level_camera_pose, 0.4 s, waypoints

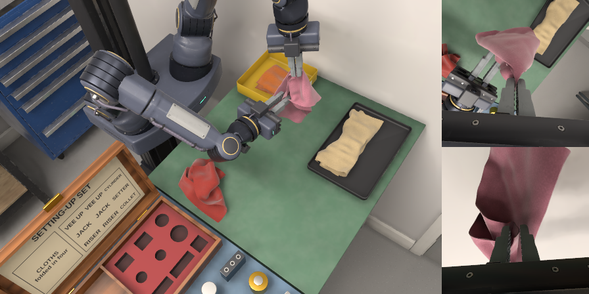R 80 819 687, 70 9 71, -71 0 70, 13. L 107 704 676, 11 99 -9, 98 -12 -18, 3. Camera 1091, -9 83 55, 99 10 0
R520705422570509571429500570013 L527676419511599491598488482003

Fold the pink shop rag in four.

R520704422
